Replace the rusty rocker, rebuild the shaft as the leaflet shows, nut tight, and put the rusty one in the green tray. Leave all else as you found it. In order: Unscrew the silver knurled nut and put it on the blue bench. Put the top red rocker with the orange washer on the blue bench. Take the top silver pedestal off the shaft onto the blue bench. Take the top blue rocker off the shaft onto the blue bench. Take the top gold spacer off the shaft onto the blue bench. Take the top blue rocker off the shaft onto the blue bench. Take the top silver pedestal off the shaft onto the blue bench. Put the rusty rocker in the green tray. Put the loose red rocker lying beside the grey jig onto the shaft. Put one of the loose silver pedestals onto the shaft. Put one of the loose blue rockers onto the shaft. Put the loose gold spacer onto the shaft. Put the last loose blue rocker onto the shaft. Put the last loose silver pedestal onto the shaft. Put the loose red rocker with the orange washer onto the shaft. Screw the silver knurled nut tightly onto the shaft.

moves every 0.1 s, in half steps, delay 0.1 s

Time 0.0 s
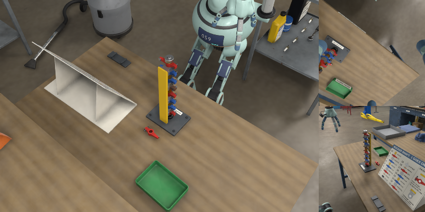C554 R563692480500600500584500446142t500418647i571541647m429541647e561619566

hold
B501501500
B503504500
B506509500
B509514500
B513519500
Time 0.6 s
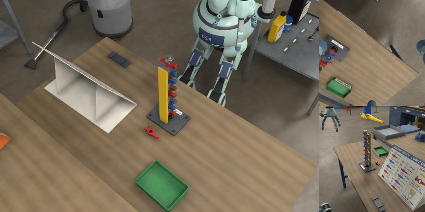C554 R564692479500600500584500446142t500418647i571541647m429541647e562619564

B516523500
B518526500
B520528500
B521531500
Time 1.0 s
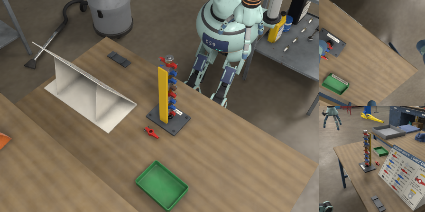C554 R568692468500600500584500446142t500418647i571541647m429541647e566619554

B523534500
B524536500
B526537500
B526537500
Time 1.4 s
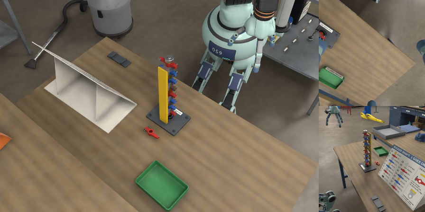C554 R575692452500600500584500446142t500418647i571541647m429541647e573619537

B526538500
B525537500
B524536500
B524535501
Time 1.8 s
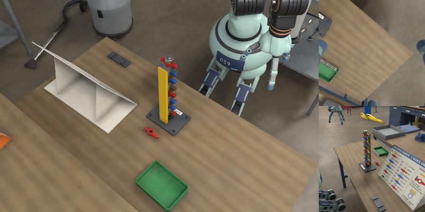C554 R583692433500600500584500446142t500418647i571541647m429541647e581619519

B522532501
B521530500
B518527500
B515523500
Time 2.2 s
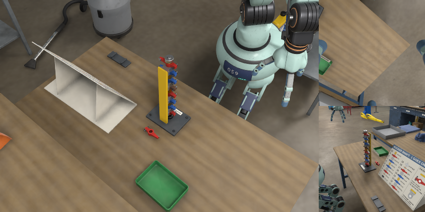C554 R590692417500600500584500447142t500418647i571541647m429541647e588619503

B513519500
B510514500
B508510500
B504506500
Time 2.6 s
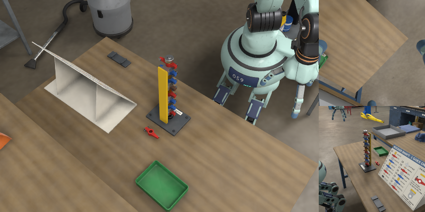C554 R594692408500600500584500447142t500418647i571541647m429541647e592619494

hold
hold
hold
hold
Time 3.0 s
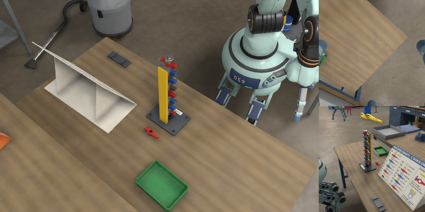C554 R595692406500600500585500447142t500418647i571541647m429541647e593619492

hold
hold
hold
R478500511500522500500t500509500i492496500m508496500
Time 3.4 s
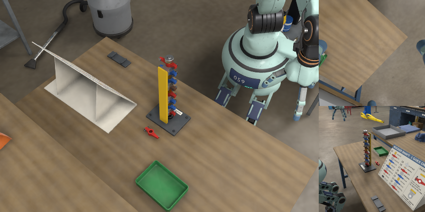C554 R595692406500600500584500447142t500418647i571541647m429541647e593619492

R456498523500544500500t500512500i490494500m510494500
R439498533500558500500t500511500i490494500m510494500
R431498537500568500500t500508499i491495499m509495499
R429498536500570500500t500506500i491495500m509495500
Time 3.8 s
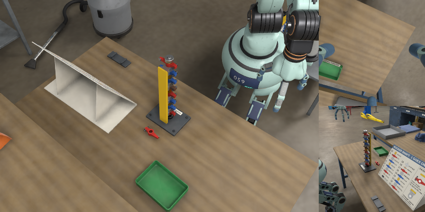C554 R585692411500600500562500421123t500430647i560535647m440535647e592618496

R428496538502572501500t500505500i491495500m509495500
R431498537502570501500t500506500i496498500m504498500
R428498538501572503500t500507500i496498500m504498500
R428498538501570503500t500501500i494496500m506496500
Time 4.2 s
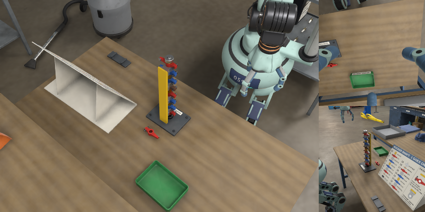C554 R569691419501600500512500401104t500438647i551530647m449530647e592617501

R428498538502570501500t500518500i471483496m529483496
R428498538500570500500t500502500i500499500m500499500
R429498536499570502500t500501500i506504500m494504500
R428498538501572503500
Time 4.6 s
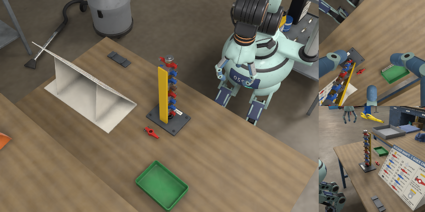C554 R554691427501600500459500409078t500447647i539522647m461522647e593617504

R428498538502570501500
R428500538502570501500
R428500538501570503500
R426502539501570503500
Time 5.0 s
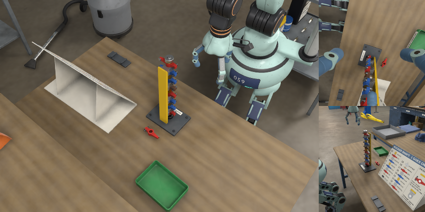C554 R538691436501600500418501443097t500443647i549529647m451529647e592617503

R426502539501570503500
R423502540502570501500
R426504539500568500500
R423506540499570502500
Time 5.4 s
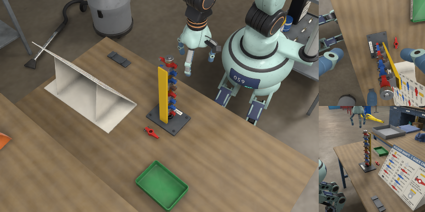C554 R522691444501600500400501492097t500443647i549529647m451529647e588618499

R425504541501570503500
R434504535502562501500
R445504529502550501500
R470504516501528503500
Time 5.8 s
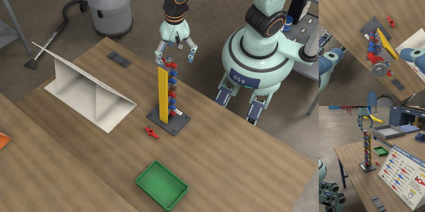C554 R506692452501600500408501540097t500443647i549529647m451529647e581620496

R491502505
hold
hold
R493506506t500506500i495497500m505497500
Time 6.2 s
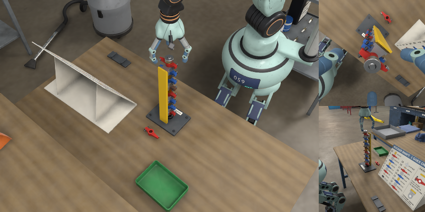C554 R504692453500600500412500547097t500443647i549529647m451529647e579621496

R488512513t500512500i490494500m510494500
R490518513i490494500m510494500
R494520508t500509500i490494500m510494500
R497520503t500511500i490494500m510494500
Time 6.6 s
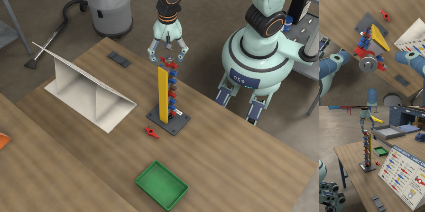C554 R502695455500600500412500547076t500454647i540524647m460523647e578621496

R497516501t500512497i485491496m515491496
R500510500t500504500i497498500m503498500
Rt500514496i485491495m515491495
Rt500499501i503501502m497501502
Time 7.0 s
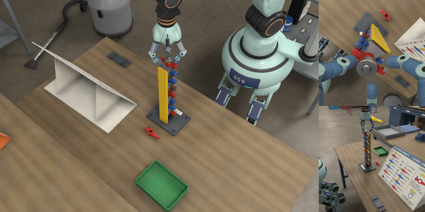C554 R502698456500600500412500547053t500464646i529517645m471517645e577621495

R500500500
Rt500497501i500500502m500500502
Rt500499501i497498501
Rt500501500i499500500m501500500
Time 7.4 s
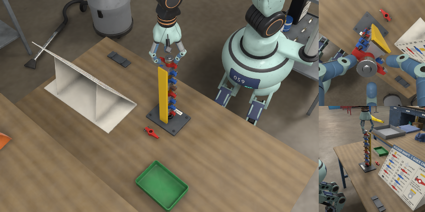C554 R502698456500600500412500547050t500465646i528516647m472516646e577621495

Rt500511497i489494496m511494496
Rt500505500i496498500m504498500
Rt500504501
Rt500502500i499499500m501499500
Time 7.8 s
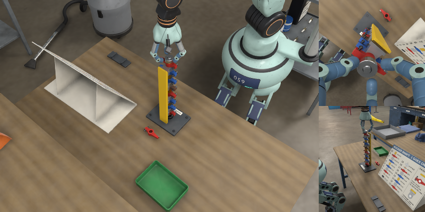C554 R502698455500600500412500547036t500470646i521512645m479512645e577621495

Rt500517493i481489490m518489490
Rt500529485i467481476m533481477
Rt500534481i465480471m534480472
R497500501500498500500t500533481i472482475m528483476
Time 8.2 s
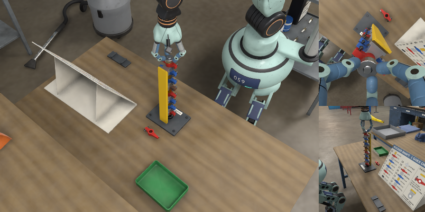C554 R502698455500600500412500547021t500472646i512509642m489508641e577621495

R498500499500484500500i474481477m525483479
R496500498500470500500
R496500498500462500500m526483478
R496500498498460499500
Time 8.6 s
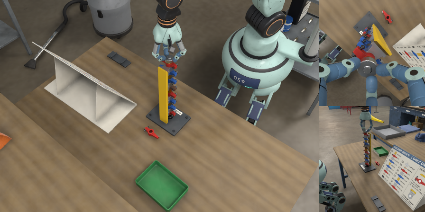C554 R502698455499600500406499534021t500472645i510510641m487507641e577621495

R496502498498458499500i478478478m528484477
R498502499500458500500i481476479m530485477
R498502499500458500500
R498502499500458500500
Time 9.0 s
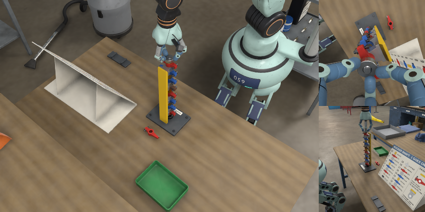C554 R502698454499600500400499506022t500472645i507511641m485505642e577621495

R498502499501458498500i482475478m530486476
R499502497499458497500
R499502497498460499500t500534480i481474478m529485477
R499502497500462500500
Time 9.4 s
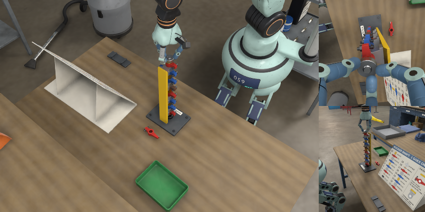C554 R502698454500600500403500476021t500472645i510510642m488507642e577621495

R499502497501476498500
Ri479475477m526484478
hold
Rt500533481i479474477m525484479
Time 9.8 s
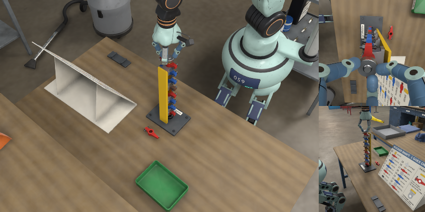C554 R502698454500600499407500463021t500472645i511509642m489507641e577621495

R501502498t500531483i481475480m523485482
R504502500503498499500t500526487i488478486m516489488
R508504501t500520491i494481491m510492493
R512504503501498498500t500517493i498482494m506494496
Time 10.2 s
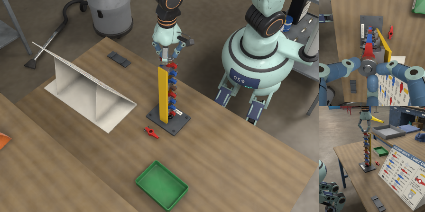C554 R502698454499600500408499462021t500472645i512509642m489508642e577621495

R514504503501496498500t500514494i500484495m503494497
Rt500512495i500485496m500494498
R513504501501492498500t500510496i500486497m499494499
R510504502501458498500t500511496i500487498m498493500
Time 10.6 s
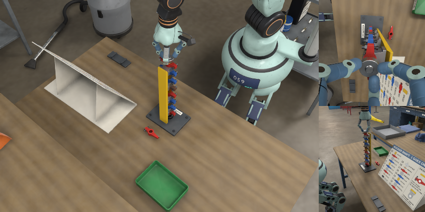C554 R502698454499600500408499460023t500474645i514511642m489511642e578621496

R510504502501420498500i501488498
R507504503503402497500t500505498i504494501m495495501
R507506505503400499500t500501499i507498502m493497502
R505508504501398498500i506497502
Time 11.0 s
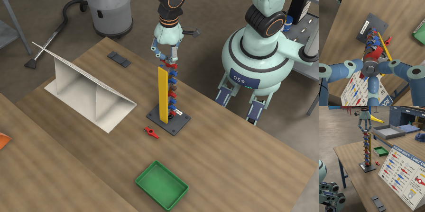C554 R503697454499600500445499417024t500476644i515511643m485510643e578621496

R503506503501398498500t500499501i504496501m498500501
R502504501503400499500t500500501i495498499m505500499
R500500500502402501500t500501501i492498498m507499498
R500500500500400500500t500503500i491498498m509498498
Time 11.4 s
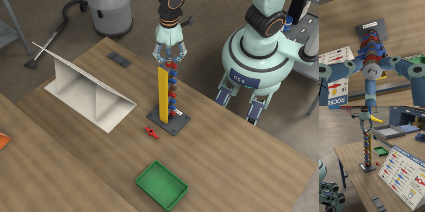C554 R504698454500600500516500401029t500476645i520510645m480509645e578621496

R499500502500400500500t500504499i491495497m509497497
R499500502500402500500t500504498i491494496m510496496
R500500500500402500500t500505498i490493495m511495495
R500500500500402500500i489493495m512495495
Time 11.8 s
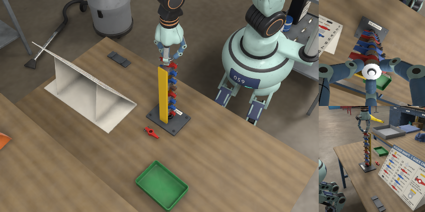C554 R504698454500600500579500439027t500478644i518511645m481509645e578621496

R499500502500402500500
R499500502499400502500m512496495
R499500502499410502500
R500500500500442500500
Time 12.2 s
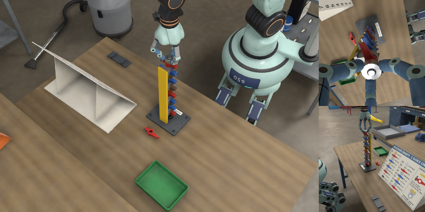C554 R504698454500600500600500508026t500478644i518511645m481509645e578621496

R498500499500480500500
hold
hold
Rt500504499i492495497m509497497
R500500500500502500500t500501500i497498499m503499499
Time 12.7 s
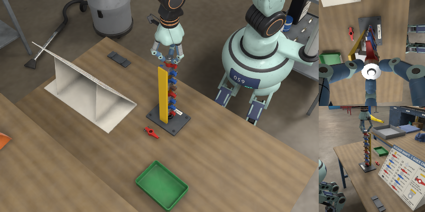C554 R504698454500600500597500525026t500478645i518511645m481509645e578621496

Rt500499500i501500500m499500500
R500500500500502500500t500497500i503502500m497502500
R500500500500504500500t500495500i504502500m496502500
R500500500500510500500i503502500m497502500
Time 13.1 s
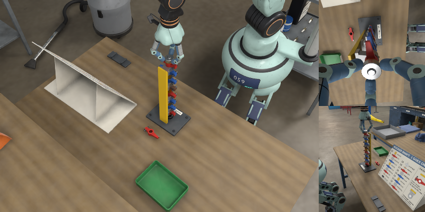C554 R504698454500600500597500523031t500476645i520512646m479510645e578621496

R500500500500546500500i504503500m496503500
R500500500500588500500t500498501i504502501m497504501
R500500500500606500500t500498501i504502501m497504501
R500500500500608500500t500498501
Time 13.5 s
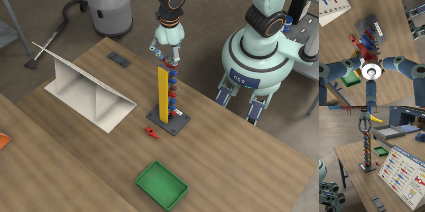C554 R504698454500600500598500479040t500471646i524514646m475513646e578621496

R500500500500610500500t500498501
R500500500500610500500
R500500500500610500500
R500500500500610500500
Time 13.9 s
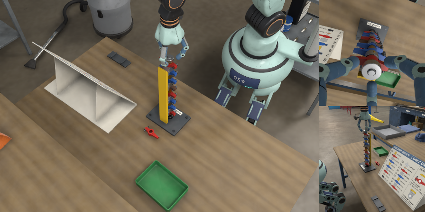C554 R504698454500600500551500414044t500469647i526515647m474515646e579621496

R500500500498612499500
R500500500498608499500
R499500502501608498500
R500502500501608498500
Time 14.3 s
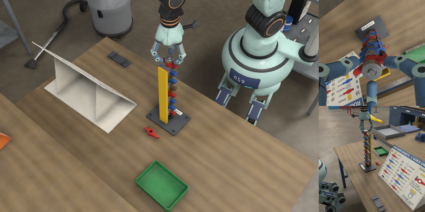C554 R504698454500600500472500404044t500469647i526515647m474515646e579621496

R498502499500612500500
R500500500500610500500
R500500500500608500500
R500500500500608500500
